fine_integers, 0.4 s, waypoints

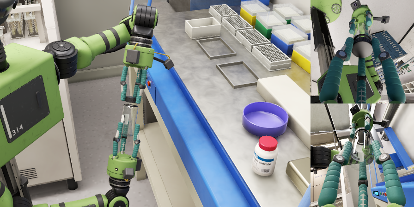R 336 169 58, -9 49 87, 98 19 -1, 42. L 328 211 132, 9 -49 -87, 95 -23 23, 38. Camera 848 -537 742, -42 71 -57, 86 50 -1
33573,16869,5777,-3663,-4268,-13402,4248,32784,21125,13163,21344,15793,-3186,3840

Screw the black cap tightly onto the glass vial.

33583,16865,5800,-3668,-4278,-13387,307,32849,20873,12697,22044,14681,-2819,77
